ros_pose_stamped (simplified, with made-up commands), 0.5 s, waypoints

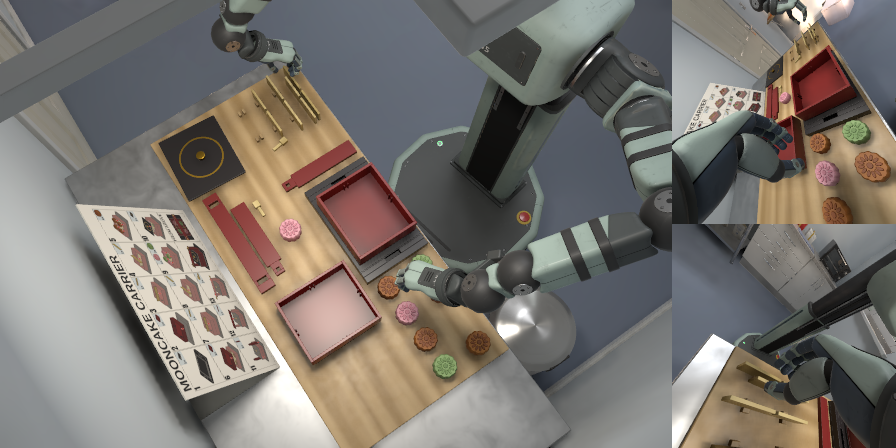R 354 -395 89, 1 0 -100, -88 48 -1, 21, tips 12 23 105, 18 56 106, 3 56 105, -10 56 102. L 515 189 176, 1 0 -100, -30 95 0, 24, tips 13 -21 104, 18 -58 105, 3 -58 105, -11 -58 102. Base. Camera 806 310 1351, -21 -26 -94, -72 69 -3
right_pose: {position: {x: 0.3544, y: -0.3948, z: 0.0895}, orientation: {x: -0.510, y: 0.860, z: -0.001, w: 0.005}}
right_gripper: {position: 0.0207}
right_thumb: {thumb_x: 0.0123, thumb_y: 0.0226, thumb_z: 0.1048}
right_index: {index_x: 0.0176, index_y: 0.0559, index_z: 0.1056}
right_middle: {middle_x: 0.0034, middle_y: 0.0559, middle_z: 0.1049}
right_ring: {ring_x: -0.0104, ring_y: 0.0563, ring_z: 0.1023}
left_pose: {position: {x: 0.5152, y: 0.1886, z: 0.1764}, orientation: {x: -0.150, y: 0.989, z: 0.002, w: 0.004}}
left_gripper: {position: 0.0244}
left_thumb: {thumb_x: 0.0128, thumb_y: -0.0208, thumb_z: 0.1045}
left_index: {index_x: 0.0178, index_y: -0.0578, index_z: 0.1052}
left_middle: {middle_x: 0.0033, middle_y: -0.0579, middle_z: 0.1051}
left_ring: {ring_x: -0.0105, ring_y: -0.0583, ring_z: 0.1021}
base: {forward: 0.0000, left: 0.0000, turn_left: 0.000}

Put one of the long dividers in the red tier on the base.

right_pose: {position: {x: 0.3343, y: -0.4109, z: 0.0649}, orientation: {x: -0.660, y: 0.751, z: 0.001, w: 0.004}}
right_gripper: {position: 0.0203}
right_thumb: {thumb_x: 0.0122, thumb_y: 0.0227, thumb_z: 0.1048}
right_index: {index_x: 0.0176, index_y: 0.0561, index_z: 0.1056}
right_middle: {middle_x: 0.0035, middle_y: 0.0560, middle_z: 0.1049}
right_ring: {ring_x: -0.0104, ring_y: 0.0562, ring_z: 0.1023}
left_pose: {position: {x: 0.5161, y: 0.1884, z: 0.1769}, orientation: {x: -0.150, y: 0.989, z: 0.001, w: 0.004}}
left_thumb: {thumb_x: 0.0126, thumb_y: -0.0209, thumb_z: 0.1045}
left_index: {index_x: 0.0179, index_y: -0.0577, index_z: 0.1052}
left_middle: {middle_x: 0.0035, middle_y: -0.0577, middle_z: 0.1050}
left_ring: {ring_x: -0.0105, ring_y: -0.0586, ring_z: 0.1019}
base: {forward: 0.0001, left: -0.0001, turn_left: 0.000}
